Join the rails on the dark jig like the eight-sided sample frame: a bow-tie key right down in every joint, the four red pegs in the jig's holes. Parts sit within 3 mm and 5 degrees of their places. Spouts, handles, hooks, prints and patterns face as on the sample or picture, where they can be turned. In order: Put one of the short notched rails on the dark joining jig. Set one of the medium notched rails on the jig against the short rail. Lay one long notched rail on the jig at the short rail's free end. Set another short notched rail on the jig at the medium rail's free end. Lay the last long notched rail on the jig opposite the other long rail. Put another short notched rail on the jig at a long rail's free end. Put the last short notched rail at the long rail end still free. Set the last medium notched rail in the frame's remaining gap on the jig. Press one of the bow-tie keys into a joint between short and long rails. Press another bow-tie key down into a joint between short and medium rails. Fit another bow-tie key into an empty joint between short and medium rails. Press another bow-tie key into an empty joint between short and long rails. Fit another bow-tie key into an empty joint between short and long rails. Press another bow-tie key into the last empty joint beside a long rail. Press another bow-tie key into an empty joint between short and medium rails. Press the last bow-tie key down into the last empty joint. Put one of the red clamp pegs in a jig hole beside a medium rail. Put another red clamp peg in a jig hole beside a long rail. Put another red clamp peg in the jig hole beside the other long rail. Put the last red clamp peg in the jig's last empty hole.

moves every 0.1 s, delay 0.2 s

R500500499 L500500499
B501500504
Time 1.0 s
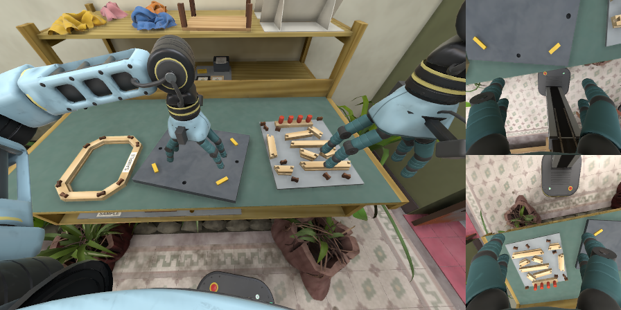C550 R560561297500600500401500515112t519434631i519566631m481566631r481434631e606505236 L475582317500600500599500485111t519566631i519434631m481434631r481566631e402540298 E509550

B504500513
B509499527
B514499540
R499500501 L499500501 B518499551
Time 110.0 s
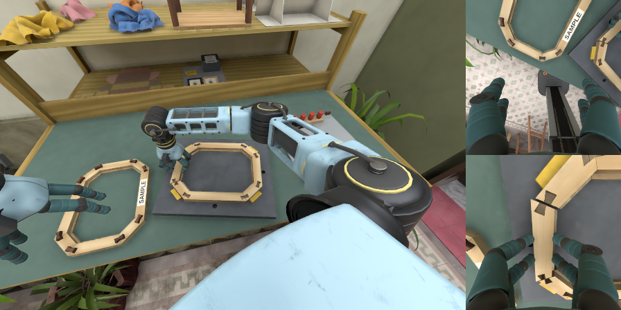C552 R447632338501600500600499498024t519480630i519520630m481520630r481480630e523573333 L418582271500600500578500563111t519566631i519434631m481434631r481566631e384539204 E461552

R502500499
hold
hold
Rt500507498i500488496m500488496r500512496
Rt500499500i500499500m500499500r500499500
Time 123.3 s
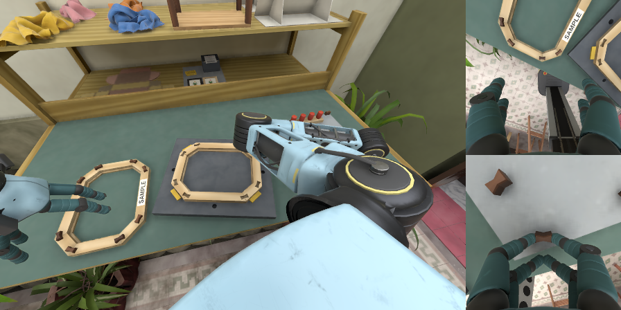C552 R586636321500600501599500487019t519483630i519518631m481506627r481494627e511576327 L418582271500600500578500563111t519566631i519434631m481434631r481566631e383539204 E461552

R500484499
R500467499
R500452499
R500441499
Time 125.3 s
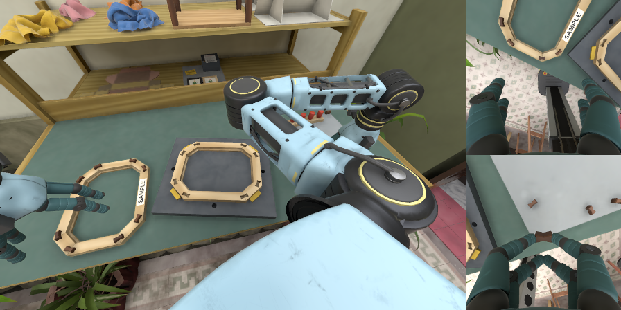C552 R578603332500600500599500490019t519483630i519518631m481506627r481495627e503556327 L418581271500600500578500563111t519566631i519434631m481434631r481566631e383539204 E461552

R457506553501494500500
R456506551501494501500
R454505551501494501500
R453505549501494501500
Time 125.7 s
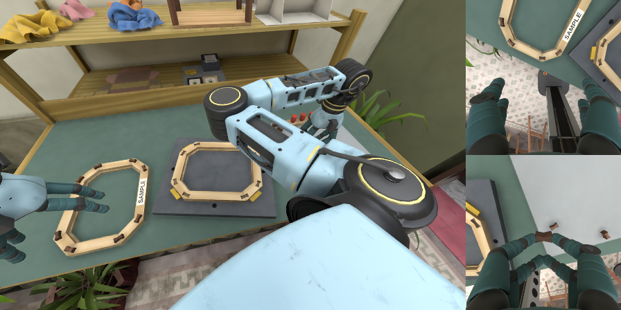C552 R564605351501600500600499497019t519483630i519518631m481506627r481495627e494557320 L418581271500600500578500563111t519566631i519434631m481434631r481566631e383539204 E461552

R451505548501494500500
R449506546501494500500
R447506544501493500500
R446506541501493501500e497497497
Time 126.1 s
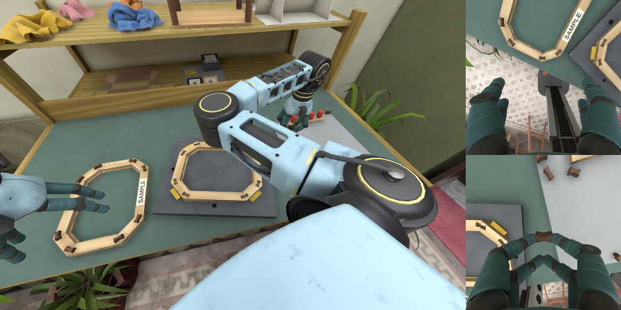C552 R547607368501600499600499504019t519483630i519518631m481506627r481495627e491558316 L418581271500600500578500563111t519566631i519434631m481434631r481566631e383539204 E461552

R444505539501493501500
R442505536502493501500
R440505533502493501500
R439505529501492501500
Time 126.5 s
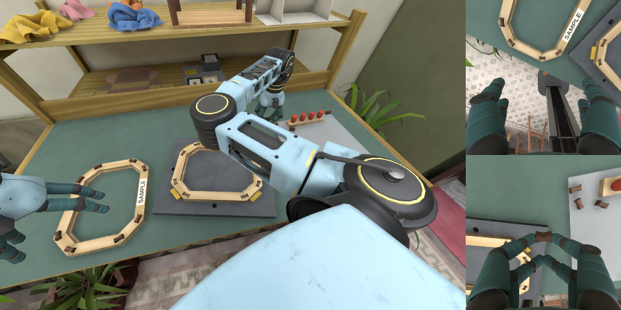C552 R528609382501600500599499512019t519483630i519518631m481506627r481495627e490557315 L418581271500600500578500563111t519566631i519434631m481434631r481566631e383539204 E461552

R437505525501492500500
R436506521501492500500
R434506516501492501500
R433505511501492501500
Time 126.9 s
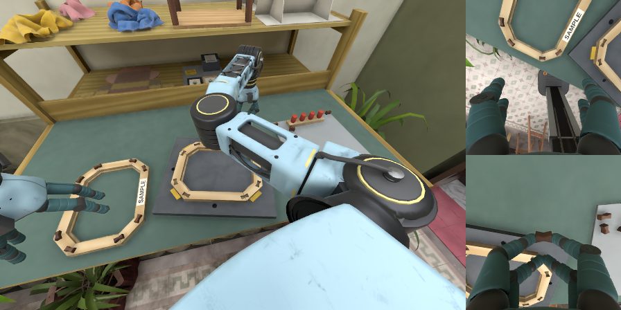C552 R506611391502600500598498521019t519483630i519518631m481506627r481495627e491558315 L418581271500600500578500563111t519566631i519434631m481434631r481566631e384539204 E461552

R433505507501492501500
R435505501501492501500
R439505497501493501500
R450503495501494501500
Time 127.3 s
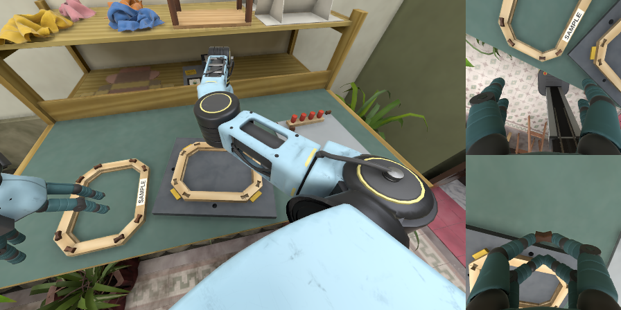C552 R482613394502600500595498531019t519483630i519518631m481506627r481495627e493558317 L418581271500600500578500563111t519566631i519434631m481434631r481566631e384539204 E461552

R462501495500495501500
R478500496
R489500497
hold
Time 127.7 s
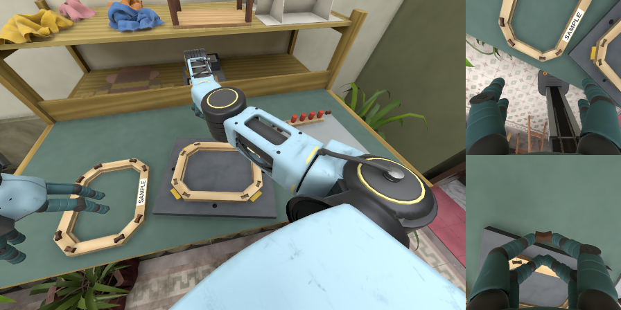C552 R467615392502600500593498536019t519483630i519518631m481506627r481495627e497557321 L419581271500600500578500563111t519566631i519434631m481434631r481566631e384539204 E461552

hold
R502499498501500501500
hold
R502499498
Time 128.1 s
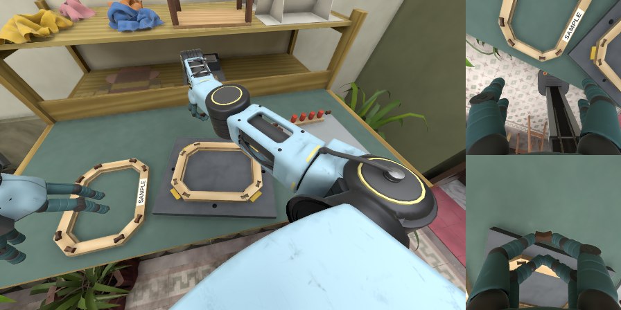C552 R466615392501600500593499537019t519483630i519518631m481506627r481495627e497557322 L418581271500600500578500563111t519566631i519434631m481434631r481566631e384539204 E461552

hold
hold
Re505505505
hold
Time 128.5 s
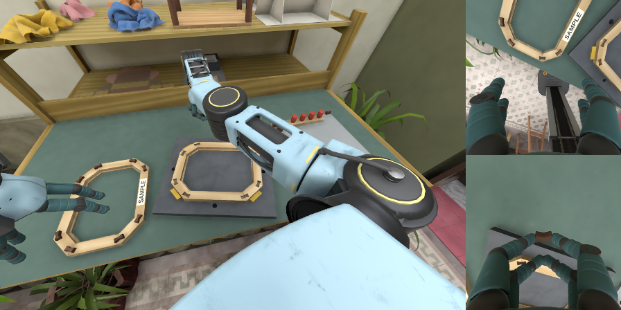C552 R466615392501600501593499537019t519483630i519518631m481506627r481495627e496557321 L419581271500600500578500563111t519566631i519434631m481434631r481566631e384539204 E461552

Re506511505
Re507512505
Re508513506
R501499498e508509506
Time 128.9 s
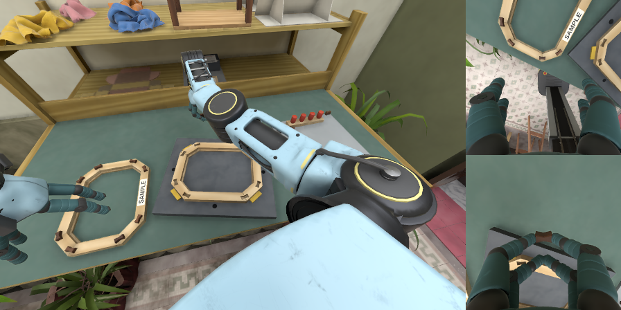C552 R466615392501600501593498536019t519483630i519518631m481506627r481495627e498561322 L419582271500600500578500563111t519566631i519434631m481434631r481566631e384539204 E461552

Re510509508
hold
Re510506507
Re511505507
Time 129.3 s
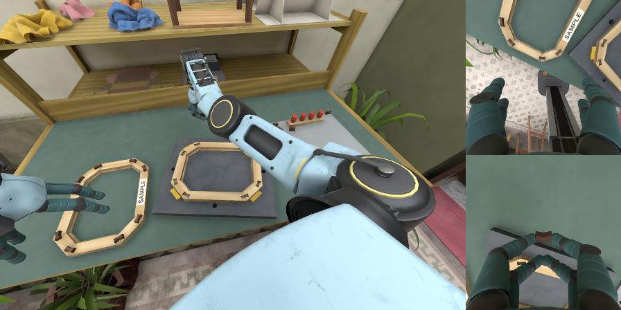C552 R466614392501600501593498537019t519483630i519518631m481506627r481495627e500564323 L418581271500600500578500563111t519566631i519434631m481434631r481566631e384539204 E461552

hold
Rt500514495i500476489
hold
hold
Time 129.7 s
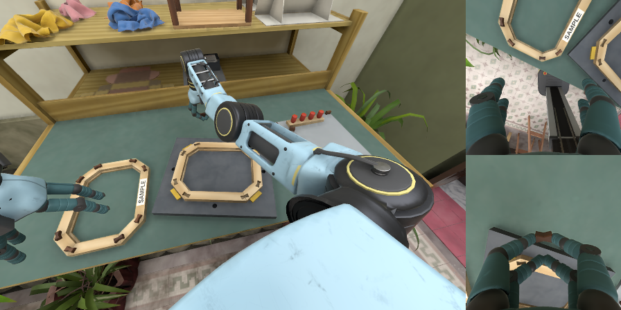C552 R466615392501600501593498537019t519483630i519518631m481506627r481495627e503566324 L418581271500600500578500563111t519566631i519434631m481434631r481566631e384539204 E461552

hold
R501500493
R500501485
R497502468e489542476
R495503452
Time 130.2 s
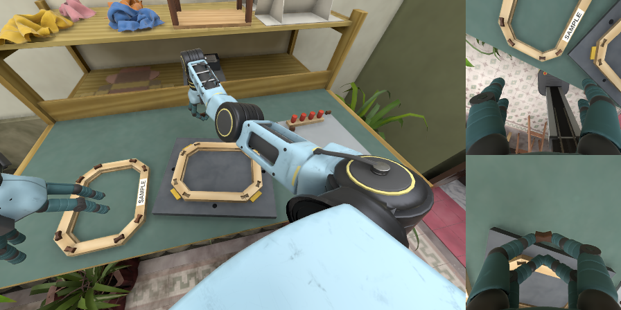C552 R466615391501600501593499537019t519483630i519518630m481506627r481495627e502569323 L418581271500600500578500563111t519566631i519434631m481434631r481566631e384539204 E461552

R492506440499499500500
R492510437e484542450
R493517445e486531453
R496523458e494525464
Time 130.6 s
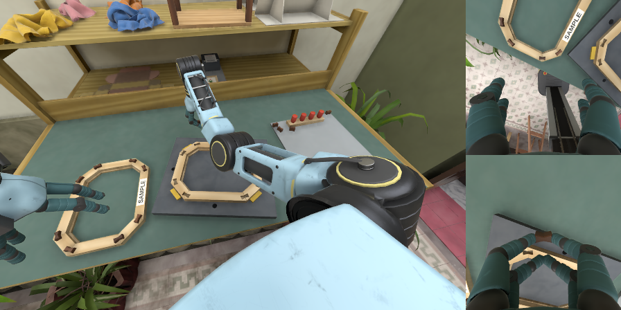C552 R464616376500600501593499537019t519483630i519518630m481506627r481495627e497587308 L419581271500600500578500563111t519566631i519434631m481434631r481566631e384539204 E461552

R498521474e502517480
R499514486e505511492
R500507494
hold
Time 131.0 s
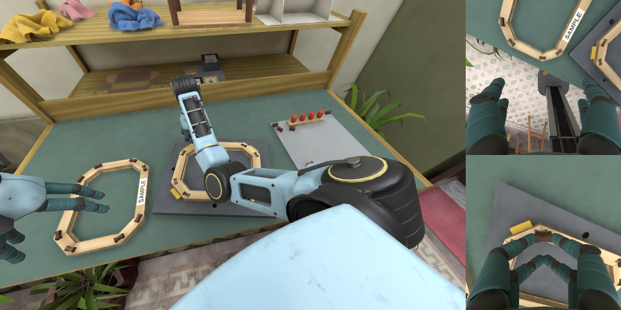C552 R462623363501600501593499537019t519483630i519518630m481506627r481495627e496594299 L418581271500600500578500563111t519566631i519434631m481434631r481566631e384539205 E461552

hold
hold
R501501500
R501503501
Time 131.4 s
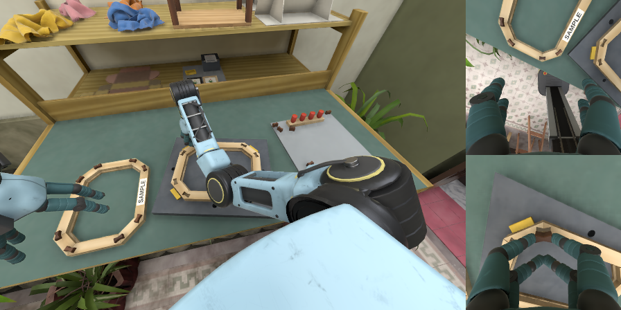C552 R462624362501600500593499537019t519483630i519518630m481506627r481495627e497595298 L418581271500600500578500563111t519566631i519434631m481434631r481566631e384539204 E461552

R501505502
R501506501
R501505500
R501505499
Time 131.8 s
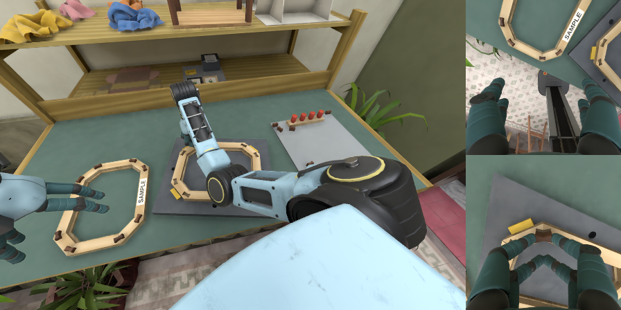C552 R462625362501600500593499537019t519483630i519518630m481506627r481495627e497595299 L418581271500600500578500563111t519566631i519434631m481434631r481566631e384539204 E461552

R501505499
R501505499
R501506499
R501506499
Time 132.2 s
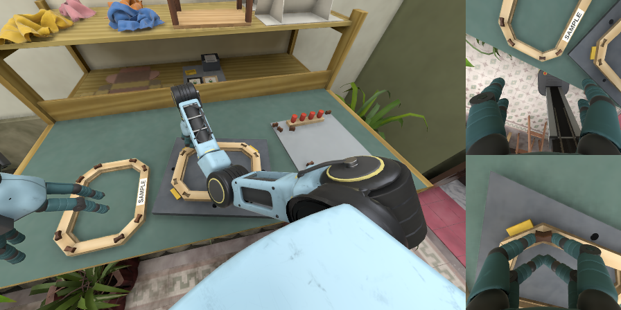C552 R462627362501600500593499537019t519483630i519518630m481506627r481495627e497595298 L418581271500600500578500563111t519566631i519434631m481434631r481566631e384539204 E461552

hold
R501503500
hold
hold
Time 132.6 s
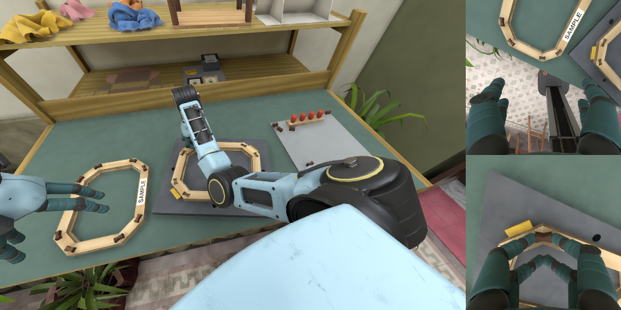C552 R462628362501600500593499537019t519483630i519518630m481506627r481495627e497596298 L418581271500600500578500563111t519566631i519434631m481434631r481566631e384539205 E461552

R501501500t500510497i500482493m500492496r500508496
R501500500t500504499i500494498m500497499r500503499
R501499500t500499500i500501500m500501500r500499500
R501497499t500497500i500503500m500503500r500497500
R501490499t500497500i500503500m500503500r500497500
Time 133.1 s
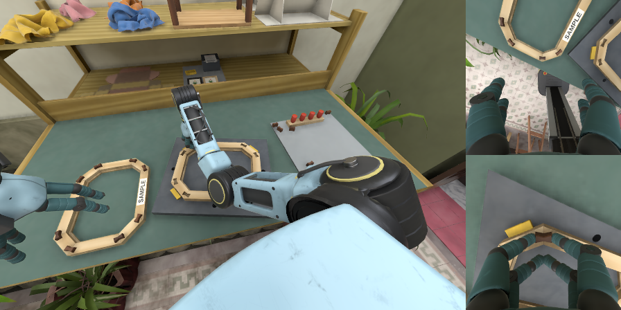C552 R462628362501600500593499537021t519482631i519519631m481507628r481494628e497596298 L418581271500600500578500563111t519566631i519434631m481434631r481566631e384539205 E461552

R501484499
R501486499t500499500m500506501r500494501
Ri500499500m500509502r500491502
Ri500499500m500509502r500490502
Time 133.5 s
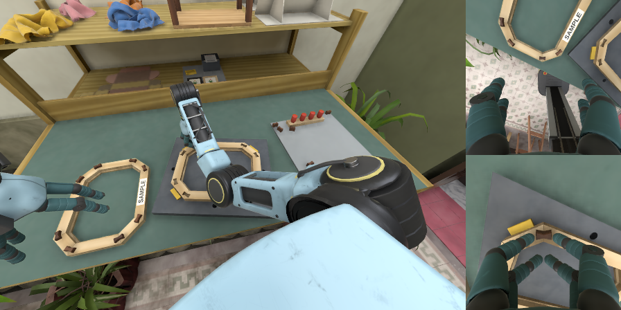C552 R462625362501600500593499537027t519479631i519522631m481511628r481490628e497595299 L418581271500600500578500563111t519566631i519434631m481434631r481566631e384539204 E461552

Rm500507502r500492502
R502499500m500505502r500495502
hold
Rt500504501i500496501m500497501r500503501
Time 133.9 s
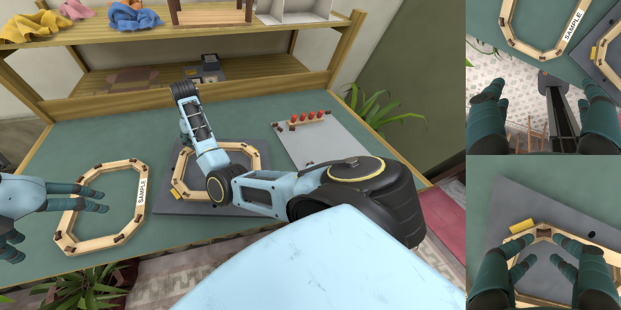C552 R462624362501600500593499537026t519479631i519521631m481519630r481480630e497594299 L418581271500600500578500563111t519566631i519434631m481434631r481566631e384539204 E461552

R501498500
R501497500t500504500i500496500m500495500r500505500
R501498499t500506500i500495500m500495500r500505500
R501499499t500506500i500494500m500495500r500505500
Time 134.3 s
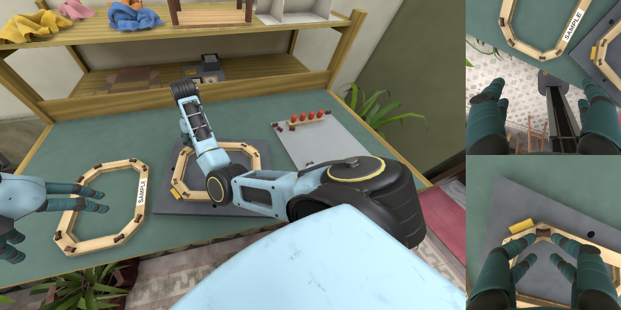C552 R462624362501600500593499537019t519483631i519518631m481517631r481483631e496594299 L418581271500600500578500563111t519566631i519434631m481434631r481566631e384539204 E461552

Rt500505500m500495500r500505500
Rt500504500i500495500m500496500r500505500
Rt500504498i500495498m500494498r500505498
Rt500501500i500499500m500499500r500501500
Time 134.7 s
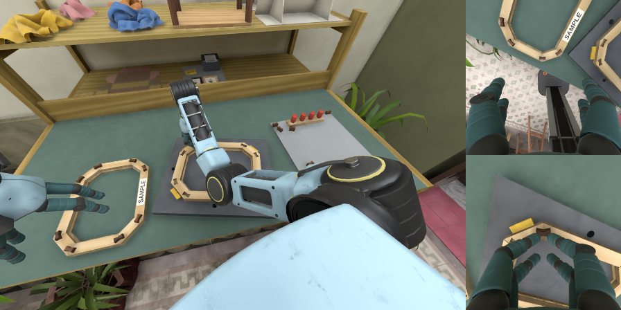C552 R462623362501600500593499537007t519489631i519512631m481511631r481489631e496594299 L418581271500600500578500563111t519566631i519434631m481434631r481566631e384539204 E461552

R501500500500501501500i500499500m500499500r500501500
Rr500500501
hold
R502501499
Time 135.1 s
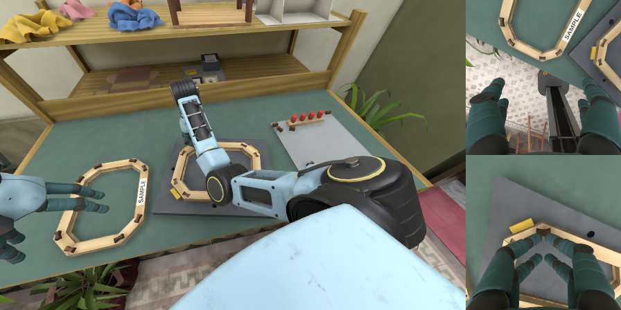C552 R462624362500600500593500537004t519490631i519510631m481509631r481491631e496594299 L418581271500600500578500563111t519566631i519434631m481434631r481566631e384539204 E461552

R502503499
R501505499
R501507499
R501507499
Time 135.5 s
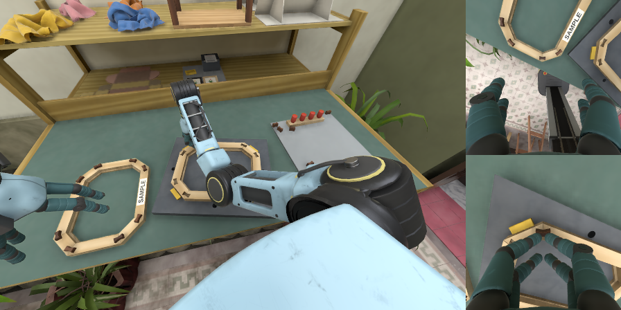C552 R462625362500600500593500536003t519490631i519510631m481509631r481491631e497595299 L418581271500600500578500563111t519566631i519434631m481434631r481566631e384539204 E461552

R502508499
R502509500
R502508500
R502509500
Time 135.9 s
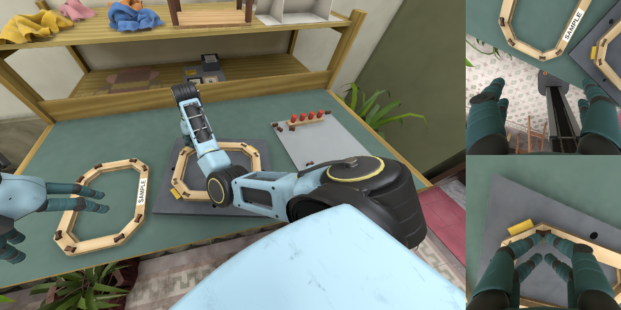C552 R462626363500600501593500536003t519491631i519510631m481509631r481491631e497595299 L418581271500600500578500563111t519566631i519434631m481434631r481566631e384539205 E461552

R502510500
R502512500i500500501
R502513500
R501501501500500500500
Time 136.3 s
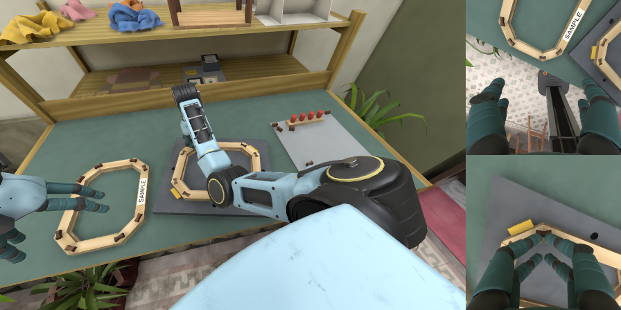C552 R461626363499600502593500536003t519491631i519510630m481509631r481491631e497596299 L418581271500600500578500563111t519566631i519434631m481434631r481566631e383539206 E461552

R502501501499500499500
hold
hold
R502501499499500500500t500499501i500501501
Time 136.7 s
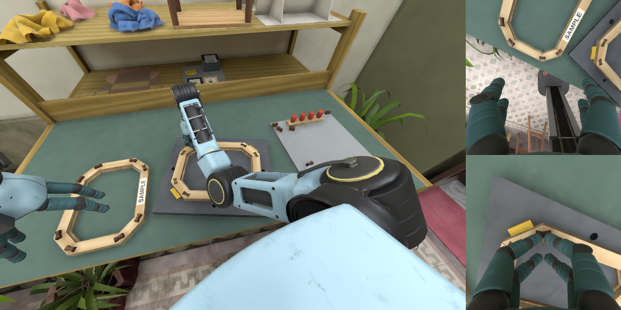C552 R462626363500600502593500536002t518491631i519509631m481509631r481491631e497595298 L418581271500600500578500563111t519566631i519434631m481434631r481566631e384539205 E461552

hold
hold
R502497499
R502491499
R502484499e494492502
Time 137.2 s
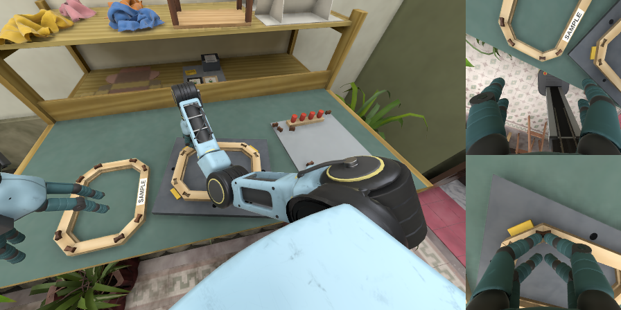C552 R462626363500600501593500536002t518490631i519509631m481509631r481491631e497595298 L418581271500600500578500563111t519566631i519434631m481434631r481566631e384539205 E461552

R501484499e492490501
R501489499t500500499i500500499
hold
hold
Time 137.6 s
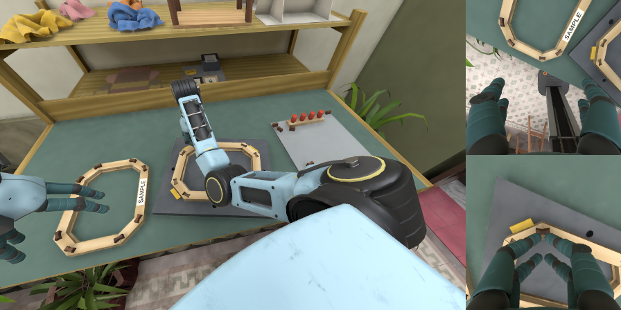C552 R462622362500600501593500536003t518490632i519510632m481509631r481491631e495593298 L418581271500600500578500563111t519566631i519434631m481434631r481566631e384539204 E461552

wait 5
R502500500
hold
hold
hold
